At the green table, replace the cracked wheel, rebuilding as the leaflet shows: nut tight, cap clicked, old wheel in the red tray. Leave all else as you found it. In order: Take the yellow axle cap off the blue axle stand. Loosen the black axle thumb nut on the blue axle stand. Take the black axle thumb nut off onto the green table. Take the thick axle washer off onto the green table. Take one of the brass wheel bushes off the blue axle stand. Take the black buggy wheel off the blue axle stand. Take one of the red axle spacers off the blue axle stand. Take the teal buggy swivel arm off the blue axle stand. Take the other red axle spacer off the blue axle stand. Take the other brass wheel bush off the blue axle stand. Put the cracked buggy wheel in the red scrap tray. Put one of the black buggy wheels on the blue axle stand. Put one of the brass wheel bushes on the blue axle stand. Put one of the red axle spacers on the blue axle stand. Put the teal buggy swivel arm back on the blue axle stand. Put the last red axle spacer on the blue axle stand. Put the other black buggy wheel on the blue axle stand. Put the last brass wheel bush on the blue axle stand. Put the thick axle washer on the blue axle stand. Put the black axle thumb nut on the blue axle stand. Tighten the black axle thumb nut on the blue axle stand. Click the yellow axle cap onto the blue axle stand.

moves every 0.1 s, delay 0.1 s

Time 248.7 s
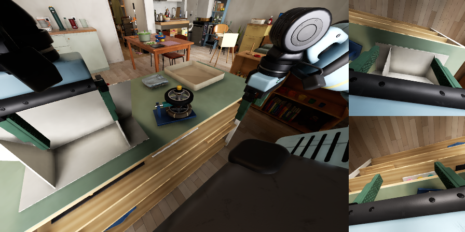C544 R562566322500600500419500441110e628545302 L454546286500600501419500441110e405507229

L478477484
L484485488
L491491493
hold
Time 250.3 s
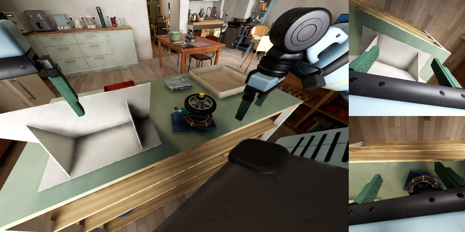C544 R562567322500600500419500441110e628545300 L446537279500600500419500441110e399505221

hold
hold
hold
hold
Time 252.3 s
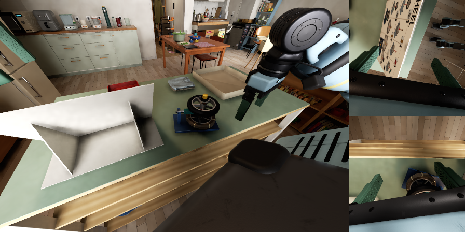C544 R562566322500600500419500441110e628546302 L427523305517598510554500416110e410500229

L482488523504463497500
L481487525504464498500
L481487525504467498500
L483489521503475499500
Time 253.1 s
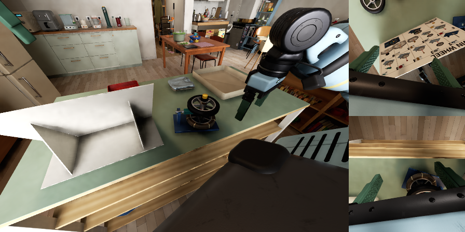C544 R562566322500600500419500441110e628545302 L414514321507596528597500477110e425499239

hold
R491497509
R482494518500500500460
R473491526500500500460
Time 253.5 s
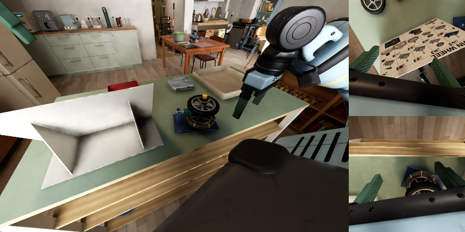C544 R559566325500600500419500441110e626544304 L414514321507595529597500476110e424499239

R467489531500500500460
R465489532500500500460
R465489533500500501460
R467489532500499501474e466483523
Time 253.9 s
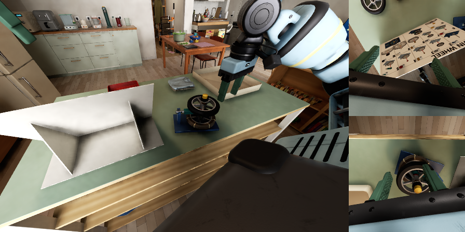C544 R545561338501600500419500441057e615535315 L414514321507596529597500476110e424499239

R469490529e469486519
R476492522e477486512
R485494514e486489506
R493497507
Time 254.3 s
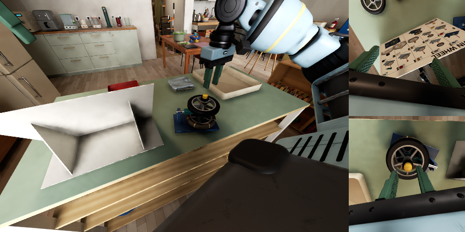C544 R534557350500600499420500440038e602528323 L414514321507596529597500476110e424499239

hold
hold
hold
R500513502
R500525503
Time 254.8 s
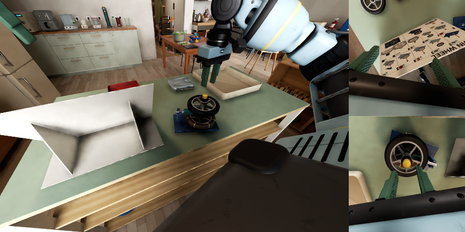C544 R533557351500600500420500440038e600527324 L414514321507596529597500476110e424499239

R501528502
R500524501
R500519500 L500500500
R500513500
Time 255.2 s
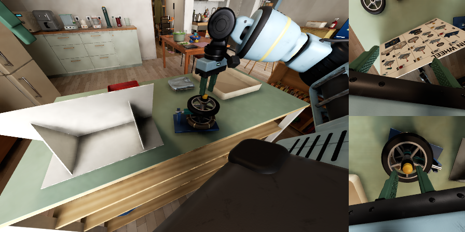C544 R533568352500600500420500440038e602530324 L414514321507596529597500476110e424499239

R500506500
R500502500
R500500500
R500500500500501500462
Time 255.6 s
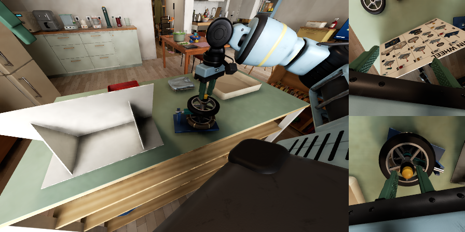C544 R533571351500600500420500440038e602531324 L414514321507596529597500476110e424499239

hold
hold
hold
R501499501
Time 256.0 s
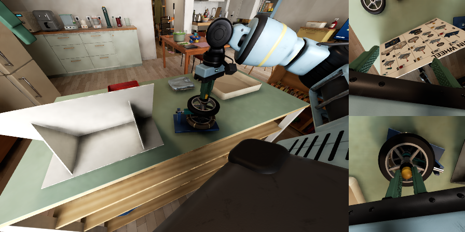C544 R532571351500600500419500441021e602531324 L414514321507596529597500476110e424499239

R501494501
R501488501
R501486500
R501488500
R500493500
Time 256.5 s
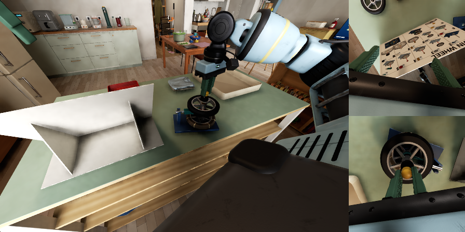C544 R533568352500600500419500441021e602530324 L414514321507596529597500476110e424499239

hold
hold
R506498510500501500500
R514498521500502500500
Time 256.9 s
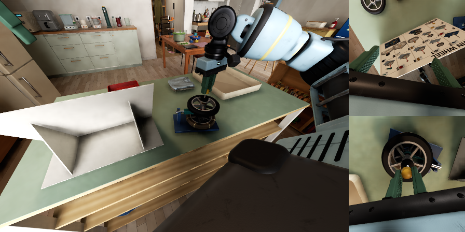C544 R533566352500600500419500441021e602529324 L414514321507596529597500476110e424499239

R521503531500504500500e504507499
R524509537500507500500
R524517537500508500500
R523524536501509500500
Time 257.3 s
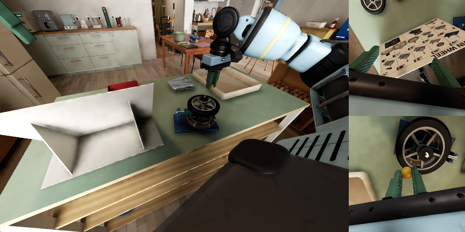C544 R541567364500600499416500446021e603531323 L414514321507596529597500476110e424499239

R521531533501510500500
R519536529501510500500
R516541524501509500500
R512544520501508500500
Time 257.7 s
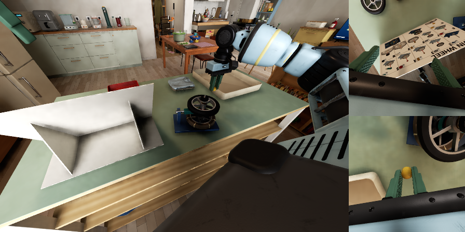C544 R551580378500600499409500459021e603534324 L414514321507595529597500476110e425499239

R508546515500508500500e498513503
R505545510500507500500e499514503
R502540505501504500500
R501532501
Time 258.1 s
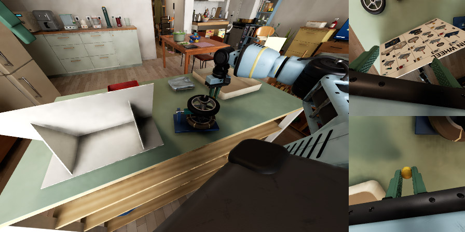C544 R555599385500600499405500470021e602540325 L414514321507596529597500476110e425499239

R500521500
R499512500
R499506500
hold
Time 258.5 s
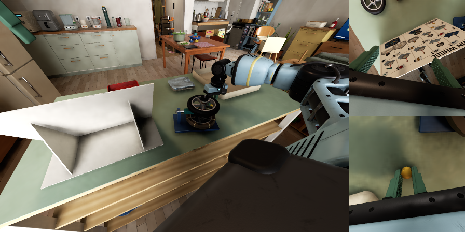C544 R555610385500600500404500470021e602542325 L414514321507596529597500476110e425499239

hold
R500502499499500500517
hold
hold
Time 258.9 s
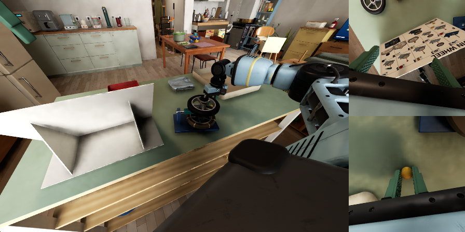C544 R555610385500600500404500470030e601542326 L414514321507596529597500476110e425499239

R500500500
R500498500
R500490500
R500480500
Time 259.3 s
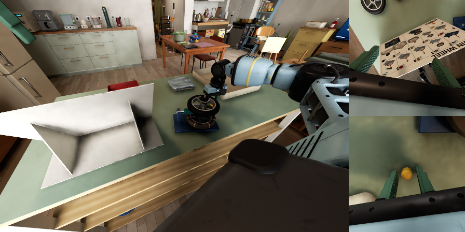C544 R555609385500600500404500470038e601542326 L414514321507596529597500476110e425499239

R499468498500502500500
R498459496500504500508
R495455492500506500500
R493455488500507500500
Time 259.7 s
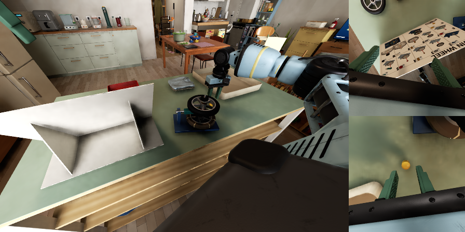C544 R554595384500600500403500475045e603538325 L414514321507596529597500476110e425499239

R489457483500508500500
R486459478500509500500
R483464473499509499500
R481469470499508499500
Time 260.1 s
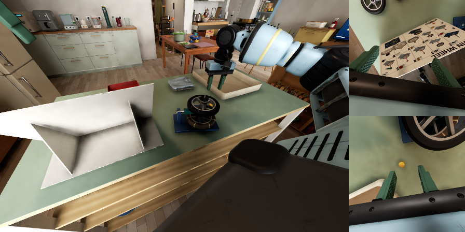C544 R549576376500600501401500488046e604533323 L414514321507596529597500476110e425499239

R478475467499508500500e497495501
R477480464499508500500
R477487464499506500500
R478493467500505500500
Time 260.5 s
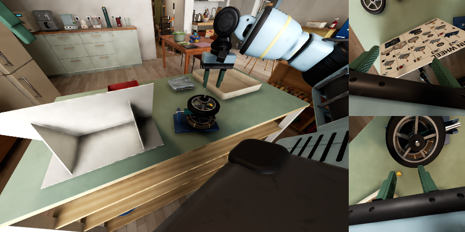C544 R539565361500600500400500500046e603530323 L414514321507596529597500476110e425499239

R484501476500504500500
R490505485499502500500
R495504493
hold
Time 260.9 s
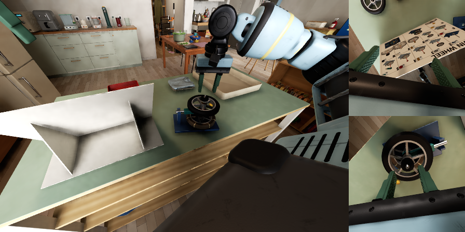C544 R533565351500600500400500505046e602528323 L414514321507596529597500476110e425499239

hold
hold
R500509500
R500517500
R500517500
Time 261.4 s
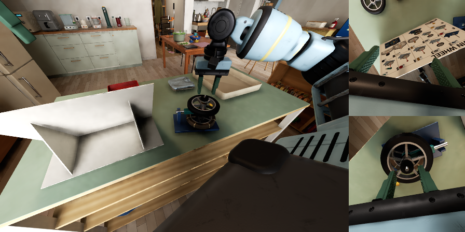C544 R533568351500600500400500504046e602528323 L414514321507595529597500476110e425499239

R500513500
R500511500
R500509500
hold
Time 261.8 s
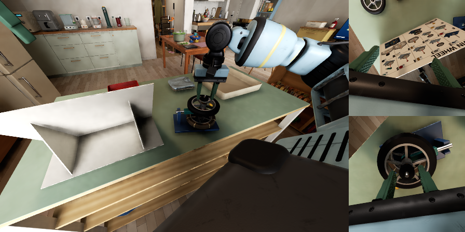C544 R533574351500600500400500504046e603530323 L414514321507596529597500476110e425499239

R500501500
R500500500500500500460
R500500500500500500460
R500500500500500500460
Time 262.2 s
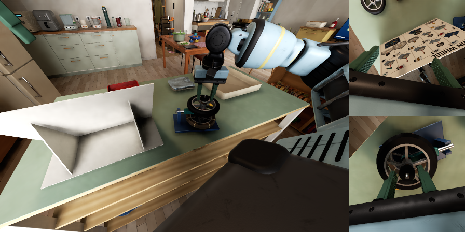C544 R533575351500600500400500504036e603531323 L414514321507596529597500476110e425499239

R500500500500500500469
hold
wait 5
R501499500500497500500
R501499500500478500500e500504501
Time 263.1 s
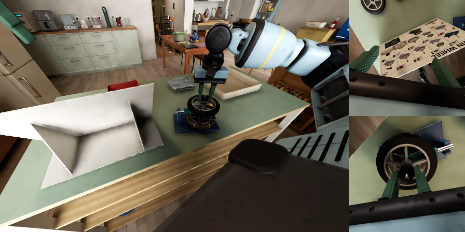C544 R532575351500600500400500504030e603531323 L414514321507596529597500476110e425499239

R500499500501456500500
R500499500501447500500
R500499500500446501500
R501499501500446500500
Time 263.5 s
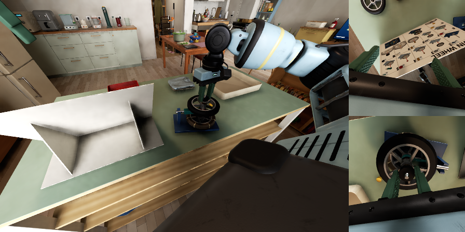C544 R532575351500600500417500444030e603532323 L414514321507596529597500476110e425499239

R501499501501447501500e499503501
R501499501500447501500
R501499501500446500500
R501499501501446500500
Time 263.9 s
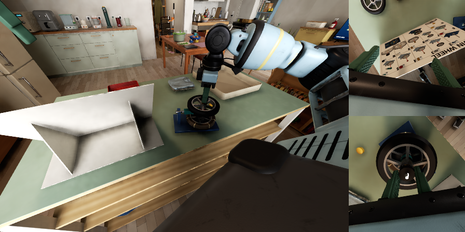C544 R532575351500600500484500401030e603532324 L414514321507595529597500476110e424499239

R501499501501446501500e499504501
R501499501500447501500
R501499501501447501500
R501500501501447501500
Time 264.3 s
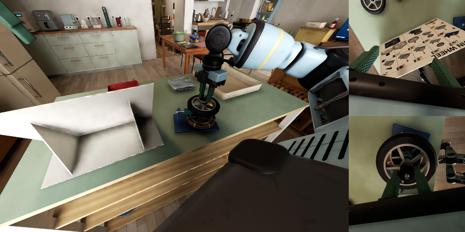C544 R532575351500600499561499421030e603533324 L414514321507596529597500476110e425499239

R501500501501447500500
R501500501501447501500e499503501
R501500501501447501500
R501500501501447501500
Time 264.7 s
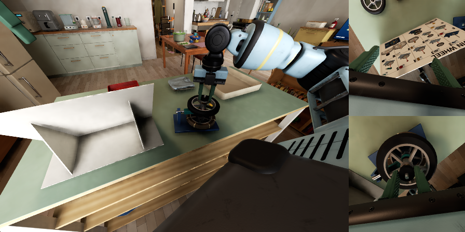C544 R533575351501600499600499490030e603533324 L414514321507595529597500476110e425499239

R500500501501446501500
R500500501500447501500e501502500
R500500501500451501500
R500500501500469501500
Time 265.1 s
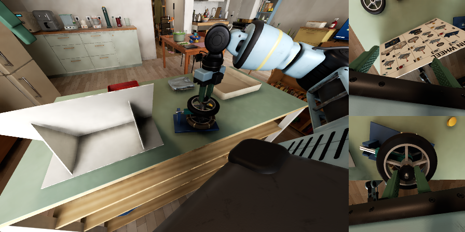C544 R532575351501600500575499566030e602533324 L414514321507595529597500476110e424499239

R500500501500490501510
hold
hold
hold
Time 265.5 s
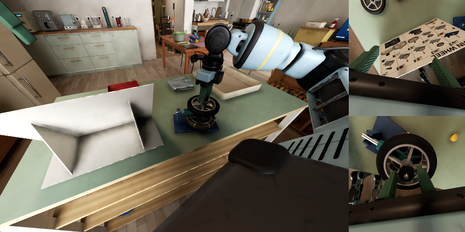C544 R532575351501600500563499578040e602534324 L414514321507596529597500476110e424499239

R500500500500504501500
R500500500500522500500
R500500500499541500500e501502500
R500500500499550500500
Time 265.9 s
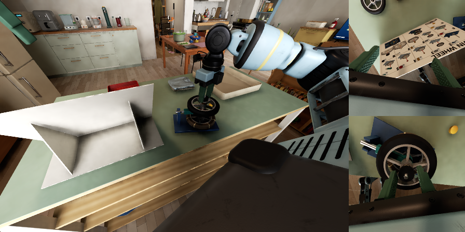C544 R532575351500600500579500562040e603533324 L414514321507596529597500476110e424499239

R501500500500552499500
R500500500500551499500
R499500500500551500500e500500500
R500500500500551500500
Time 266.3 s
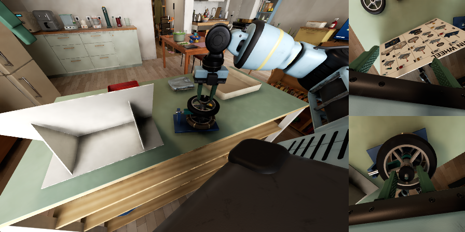C544 R533575351500600500599500488040e603533324 L414514321507595529597500476110e424499239

R500500500499551500500
R500500500499551500500e501502500
R500500500500551499500
R500500500500552499500
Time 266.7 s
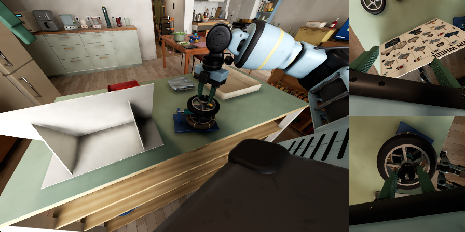C544 R533575351500600500562500421040e603533324 L414514321507596529597500476110e424499239

R500499500500552500500
R500500500500552500500
R500501500499551500500e501502500
R500500500499551500500
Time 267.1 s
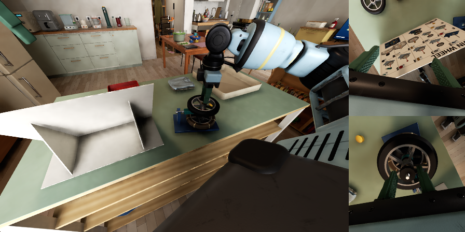C544 R532575351500600501488500401040e603532323 L414514321507596529597500476110e424499239

R500500500499551500500
R500499500500551500500
R500500500500552499500e498500501
R500500499499551499500
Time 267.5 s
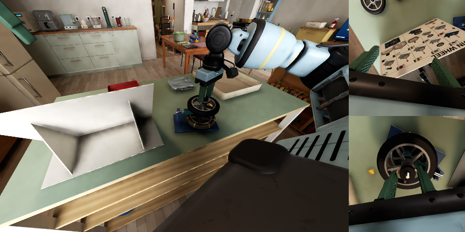C544 R533575351500600500421500439040e603532323 L414514321507595529597500476110e424499239

R500500500499551500500
R500500500500552500500
R500500500500552500500e500500500
R500500500500551500500
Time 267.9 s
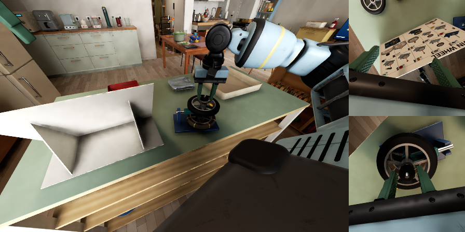C544 R533574351500600500401500512040e603531323 L414514321507596529597500476110e425499239

R500500500500551500500
R500500500500552500500e500500500
R500500500499551500500
R500500500499551500500
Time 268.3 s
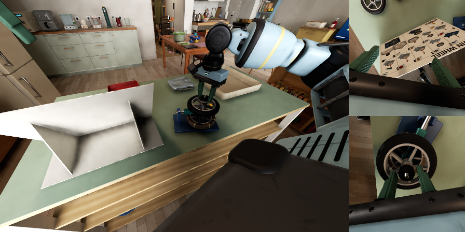C544 R533575351500600500438500579040e603531323 L414514321507596529597500476110e424499239

R500500500500548500500
R500500500500529500500
R500500500500510500500
hold
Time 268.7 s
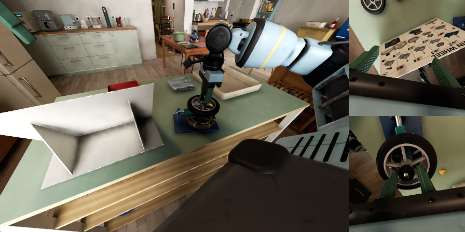C544 R533575351500600500489500599040e603530323 L414514321507596529597500476110e424499239

R500500500500500500460
hold
hold
hold
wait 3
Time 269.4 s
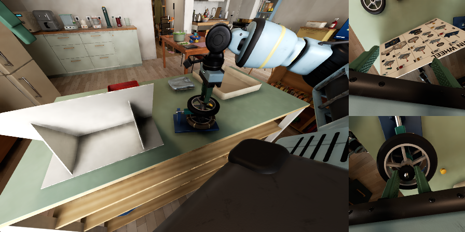C544 R533575351500600500489500599031e603530323 L414514321507596529597500476110e424499239

hold
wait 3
R500499501500496500500
R500499501500478500500e500504501
R500499501501459500500
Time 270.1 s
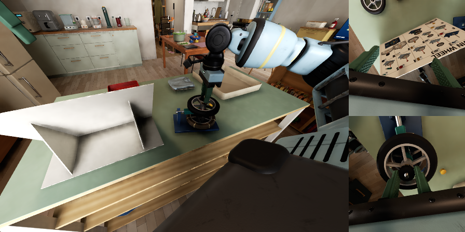C544 R533575351500600500487500599030e603530323 L414514321507596529597500476110e424499239

R500499501501450500500
R500499501501449500500
R500499500501448501500
R500499500501448501500e499503501
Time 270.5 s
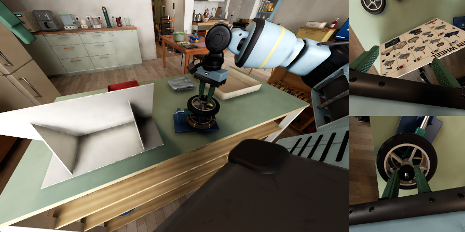C544 R533574351500600500427500568030e603530323 L414514321507596529597500476110e425499239

R500499500501448501500
R500500500500449501500
R500500500500449501500
R500500500500449501500e502505500
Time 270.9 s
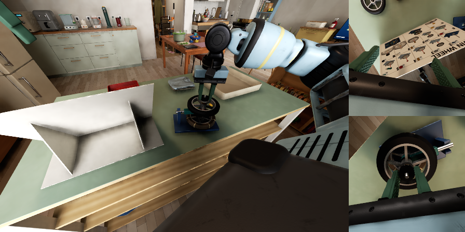C544 R533574351501600500400501496030e603531323 L414514321507595529597500476110e425499239

R501500500500449501500
R501500500500448501500
R501500500500449501500
R501500500500449501500
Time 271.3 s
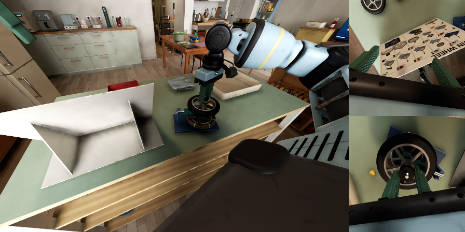C544 R533574351500600500432501426030e603532324 L414514321507596529597500476110e425499239

R501500500500449501500e501503500
R501500501500448500500
R501500501500449500500
R501500501500449500500
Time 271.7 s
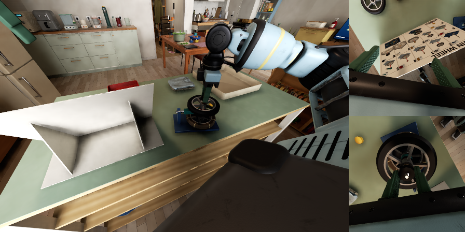C544 R532574351500600500504500400030e603532324 L414514321507595529597500476110e425499239

R501500501501449500500e499503501
R501500501501449500500
R501500501500449500500
R501500501501449501500
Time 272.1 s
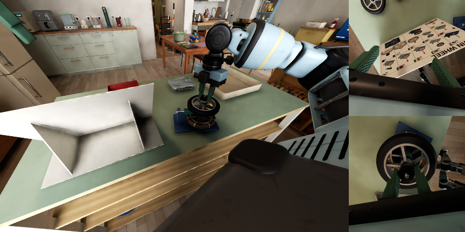C544 R532574351500600500574500432030e603533324 L414514321507596529597500476110e425499239

R501500501501449501500e501503500
R501500501501448501500
R501500501500449501500
R500500501500449501500
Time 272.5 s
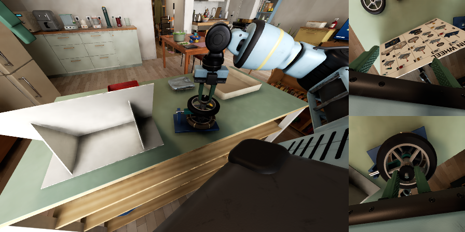C544 R533574351500600500600500504030e603533324 L414514321507595529597500476110e425499239

R500500501500449501500e501502500
R500500501500452501500
R500500501500470501500
R500501501500490501511
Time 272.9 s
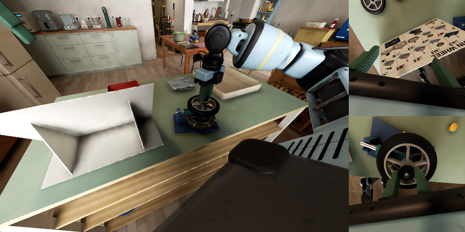C544 R533574351501600500570499572030e602534324 L414514321507595529597500476110e424499239

hold
hold
hold
R500499500500504500500
